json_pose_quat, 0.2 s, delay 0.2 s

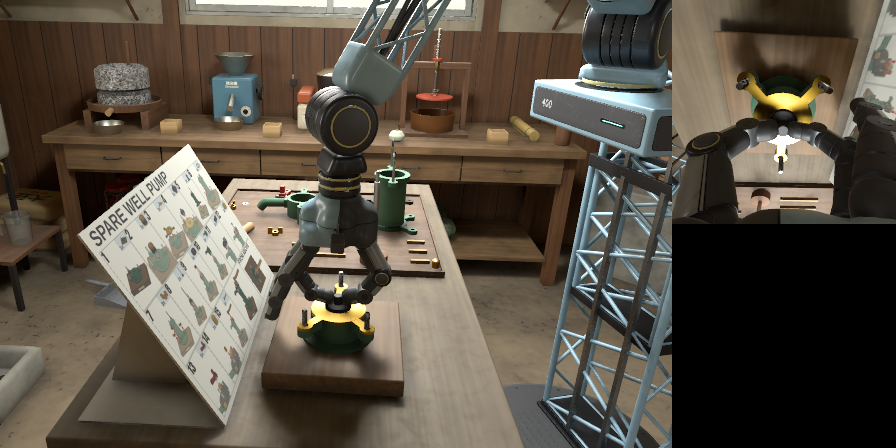R 689 263 966, 0 0 -100, 96 -29 0, 9, tips 0 -18 157, 30 95 177, 0 14 160, -30 99 175. Base. Camera 859 985 1392, -21 -90 -37, -98 21 2
{"arm": {"position": [0.689, 0.263, 0.966], "rotation": [0.000, -0.802, -0.597, 0.003], "gripper": 0.009, "thumb": [0.000, -0.018, 0.157], "index": [0.030, 0.095, 0.177], "middle": [0.000, 0.014, 0.160], "ring": [-0.030, 0.099, 0.175]}, "base": [0.000, 0.000, 0.000]}

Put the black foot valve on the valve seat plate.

{"arm": {"rotation": [0.000, -0.802, -0.597, 0.002], "gripper": 0.006, "thumb": [0.000, -0.019, 0.157], "middle": [0.000, 0.013, 0.160]}}
